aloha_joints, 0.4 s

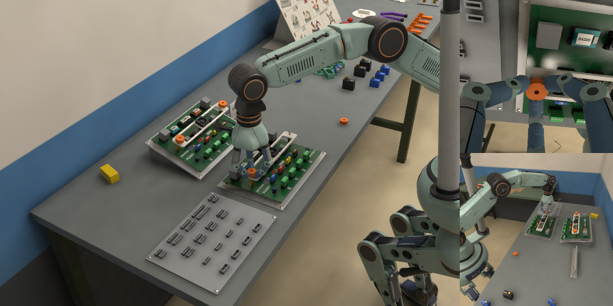R joints -69 44 54 -10 78 168, 222 596 66, -1 0 -100, -11 -99 0, 18, tips 0 -17 146, 15 9 146, -15 8 146. Torso joints 154. Base. Camera -500 1229 820, 64 -50 -59, -65 -76 -6
[-1.213, 0.767, 0.951, -0.174, 1.357, 2.925, 0.13, 0.000, -0.017, 0.146, 0.015, 0.009, 0.146, -0.015, 0.008, 0.146, 0.154, 0.000, 0.000, 0.000]

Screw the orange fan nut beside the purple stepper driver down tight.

[-1.215, 0.765, 0.949, -0.182, 1.360, 2.673, 0.20, 0.000, -0.023, 0.145, 0.020, 0.012, 0.145, -0.020, 0.011, 0.146, 0.154, 0.000, 0.000, 0.000]
